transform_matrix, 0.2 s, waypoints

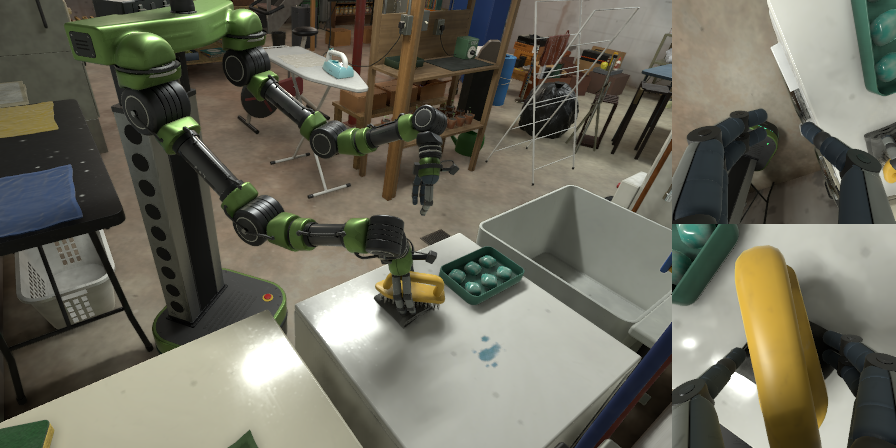R 776 -268 41, 33 3 -94, 8 -100 0, 85, tips 0 -52 145, 12 50 146, -12 51 147. L 746 10 127, 0 0 -100, 38 -93 0, 37, tips 0 28 145, 12 -26 146, -12 -26 146. Camera 808 -1009 744, -24 78 -58, 94 33 5
right matrix: 0.939 0.077 0.335 0.776 0.072 -0.997 0.027 -0.268 0.336 -0.001 -0.942 0.041; gripper: 0.085; thumb: 0.000 -0.052 0.145; index: 0.012 0.050 0.146; middle: -0.012 0.051 0.147
left matrix: 0.926 0.377 -0.002 0.746 0.377 -0.926 -0.002 0.010 -0.003 0.001 -1.000 0.127; gripper: 0.037; thumb: 0.000 0.028 0.145; index: 0.012 -0.026 0.146; middle: -0.012 -0.026 0.146

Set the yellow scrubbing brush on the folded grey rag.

right matrix: 0.939 0.077 0.334 0.777 0.072 -0.997 0.027 -0.268 0.336 -0.001 -0.942 0.049; index: 0.012 0.050 0.147; middle: -0.012 0.051 0.146
left matrix: 0.926 0.377 -0.002 0.746 0.377 -0.926 -0.003 0.010 -0.003 0.002 -1.000 0.127; gripper: 0.038; index: 0.012 -0.027 0.146; middle: -0.012 -0.027 0.146
